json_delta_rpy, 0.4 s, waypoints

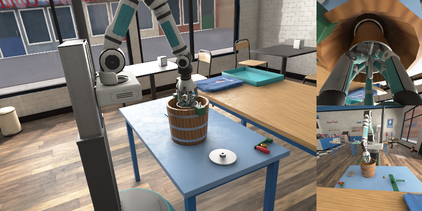R 430 29 941, 8 19 -98, -8 98 18, 21, tips 0 -17 146, 21 -7 148, 11 15 146, -12 16 147, -17 -5 146. Base. Camera 38 -1109 1412, 18 91 -37, 97 -23 -10

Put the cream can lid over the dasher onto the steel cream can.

{"arm": {"position": {"x": 12.2, "y": -14.9, "z": 67.0}, "rotation": {"roll": -0.4, "pitch": -3.6, "yaw": -1.4}, "grip": 0.23, "thumb": {"thumb_x": 0.0, "thumb_y": -10.2, "thumb_z": 0.9}, "index": {"index_x": 5.3, "index_y": -1.2, "index_z": -1.1}, "middle": {"middle_x": 5.7, "middle_y": 7.7, "middle_z": 0.6}, "ring": {"ring_x": -5.1, "ring_y": 6.7, "ring_z": 0.0}, "little": {"little_x": -8.8, "little_y": -3.1, "little_z": 0.6}}, "base": {"forward": -0.1, "left": -0.1, "turn_left": 0.0}}
